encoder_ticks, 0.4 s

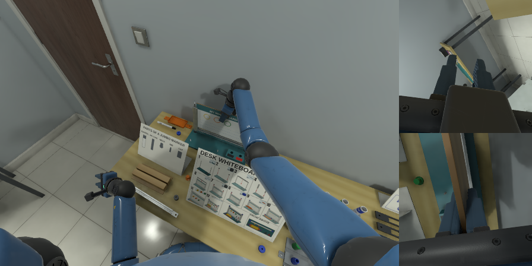R joints -4 49 53 12 -94 122, 720 -122 215, 11 22 -97, 90 -44 0, 10. L joints 14 -15 109 -52 -57 -68, 420 453 131, 40 78 -48, -75 -2 -66, 28. Torso joints 698. Base. Head 0 52. Camera 107 0 868, 62 0 -78, 0 -100 0
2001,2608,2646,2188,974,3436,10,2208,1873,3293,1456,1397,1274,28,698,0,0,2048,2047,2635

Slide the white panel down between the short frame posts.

2000,2603,2627,2188,998,3426,0,2209,1874,3291,1456,1397,1275,28,698,0,0,2048,2048,2636
